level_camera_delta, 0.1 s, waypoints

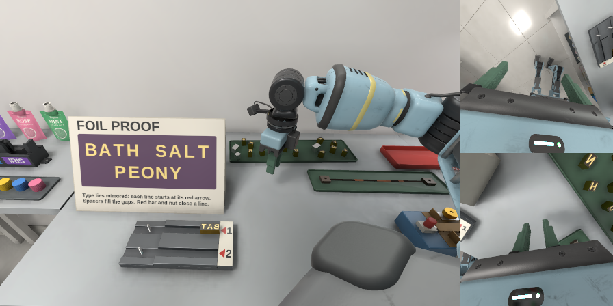R 116 373 426, -1 100 -1, 54 1 84, 26. L -317 143 -35, 0 100 -1, 76 0 65, 110. Base. Head -40 38. Camera 1250, 0 61 79, 100 0 0

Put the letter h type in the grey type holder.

R510500550500593500500 L501500500501500500500 B501500500 E501500
